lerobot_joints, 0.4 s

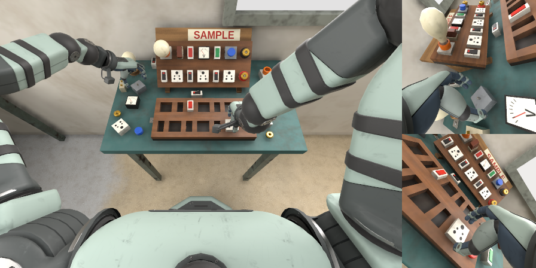R joints 145 -3 27 136 27 24 24, 421 -108 64, 0 0 -100, 100 0 0, 51, tips 10 6 104, 20 69 105, 6 71 105, -8 36 48. L joints 111 42 47 74 25 -26 -87, 614 259 57, 1 0 -100, -70 72 0, 60, tips 12 -3 104, 20 -76 105, 5 -76 105, -9 -34 55. Torso joints 658. Base. Head 0 63. Camera 117 2 571, 45 0 -89, 0 -100 0
{"right_j1.pos": 145.0, "right_j2.pos": -3.5, "right_j3.pos": 27.5, "right_j4.pos": 136.3, "right_j5.pos": 27.4, "right_j6.pos": 24.0, "right_j7.pos": 24.0, "right_grip.pos": 63, "right_thumb_x.pos": 9.8, "right_thumb_y.pos": 6.1, "right_thumb_z.pos": 103.9, "right_index_x.pos": 20.4, "right_index_y.pos": 68.9, "right_index_z.pos": 105.1, "right_middle_x.pos": 6.3, "right_middle_y.pos": 70.5, "right_middle_z.pos": 104.8, "right_ring_x.pos": -8.4, "right_ring_y.pos": 35.7, "right_ring_z.pos": 48.3, "left_j1.pos": 111.1, "left_j2.pos": 42.0, "left_j3.pos": 46.8, "left_j4.pos": 74.2, "left_j5.pos": 25.3, "left_j6.pos": -26.3, "left_j7.pos": -87.2, "left_grip.pos": 75, "left_thumb_x.pos": 12.3, "left_thumb_y.pos": -2.8, "left_thumb_z.pos": 104.2, "left_index_x.pos": 20.1, "left_index_y.pos": -75.6, "left_index_z.pos": 105.2, "left_middle_x.pos": 5.0, "left_middle_y.pos": -75.6, "left_middle_z.pos": 105.1, "left_ring_x.pos": -8.6, "left_ring_y.pos": -34.2, "left_ring_z.pos": 55.5, "t1.pos": 658.4, "forward.pos": 0.0, "left.pos": 0.0, "turn_left.pos": 0.0, "pan.pos": 0.0, "tilt.pos": 63.0}

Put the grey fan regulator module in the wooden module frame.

{"right_j1.pos": 145.4, "right_j2.pos": -3.3, "right_j3.pos": 27.5, "right_j4.pos": 136.3, "right_j5.pos": 27.4, "right_j6.pos": 23.6, "right_j7.pos": 23.9, "right_grip.pos": 62, "right_thumb_x.pos": 11.8, "right_thumb_y.pos": 8.1, "right_thumb_z.pos": 103.9, "right_index_x.pos": 19.7, "right_index_y.pos": 70.9, "right_index_z.pos": 105.0, "right_middle_x.pos": 5.5, "right_middle_y.pos": 70.7, "right_middle_z.pos": 104.7, "right_ring_x.pos": -8.4, "right_ring_y.pos": 34.2, "right_ring_z.pos": 55.1, "left_j1.pos": 111.0, "left_j2.pos": 42.0, "left_j3.pos": 46.8, "left_j4.pos": 74.1, "left_j5.pos": 25.2, "left_j6.pos": -26.3, "left_j7.pos": -87.3, "left_grip.pos": 75, "left_thumb_x.pos": 12.4, "left_thumb_y.pos": -2.5, "left_thumb_z.pos": 104.1, "left_index_x.pos": 20.0, "left_index_y.pos": -76.0, "left_index_z.pos": 105.1, "left_middle_x.pos": 4.9, "left_middle_y.pos": -75.8, "left_middle_z.pos": 105.1, "left_ring_x.pos": -8.6, "left_ring_y.pos": -34.2, "left_ring_z.pos": 55.6, "t1.pos": 658.5, "forward.pos": 0.0, "left.pos": -0.1, "turn_left.pos": 0.0, "pan.pos": 0.0, "tilt.pos": 63.0}
